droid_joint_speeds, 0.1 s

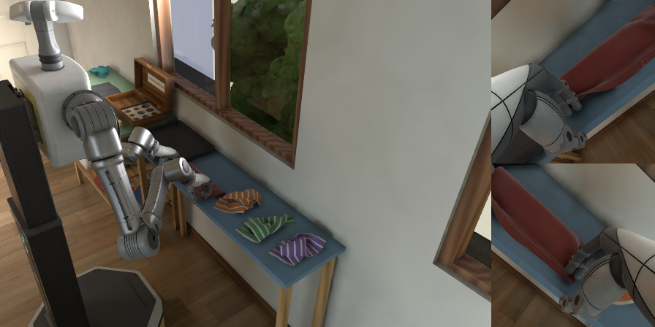R joints -2 30 -44 121 -6 -70 45, 453 -172 21, 1 0 -100, 99 14 1, 34, tips 15 26 134, 26 75 136, 7 76 135, -11 44 71. L joints 10 22 -61 115 -14 -81 62, 452 50 19, 2 0 -100, -99 10 -2, 33, tips 15 -26 134, 26 -75 136, 7 -75 135, -11 -44 72. Torso joints 812. Base. Camera -284 -1373 1137, 52 65 -56, 79 -61 3

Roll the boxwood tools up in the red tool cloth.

[-0.10, 0.01, -0.02, 0.07, -0.07, 0.01, 0.01, 0.68, 0.000, 0.000, 0.000, 0.000, 0.000, 0.000, 0.000, 0.000, 0.000, 0.000, 0.000, 0.000, -0.08, 0.01, -0.04, 0.07, -0.08, -0.03, 0.00, 0.68, 0.000, 0.000, 0.000, 0.000, 0.000, 0.000, 0.000, 0.000, 0.000, 0.000, 0.000, 0.000, 0.000, 0.000, 0.000, 0.00]
